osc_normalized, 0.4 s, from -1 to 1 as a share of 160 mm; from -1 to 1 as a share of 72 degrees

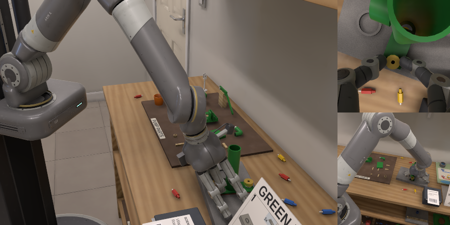R 658 -27 64, 21 28 -94, 72 -69 -4, 20, tips 0 -24 175, 30 117 164, 0 19 177, -30 120 161. Camera 818 -793 675, -31 83 -46, 94 35 0

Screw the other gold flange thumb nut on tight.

[0.013, -0.004, 0.000, 0.000, -0.001, 0.409, 0.85, 0.000, 0.026, -0.009, 0.000, 0.004, -0.003, 0.000, -0.039, -0.014, 0.000, -0.015, 0.014]
